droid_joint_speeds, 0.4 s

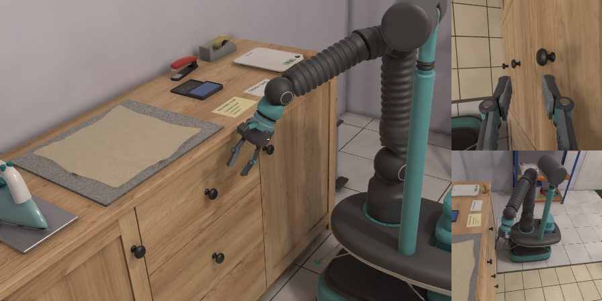R joints -62 -3 109 -6 41 -29, 322 455 173, 32 45 -84, 94 -1 35, 36. Torso joints 135. Camera -501 1481 974, 56 -66 -49, -79 -61 -8

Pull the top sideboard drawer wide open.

[0.10, 0.19, 0.00, 0.20, -0.30, 0.11, 0.63, 0.000]
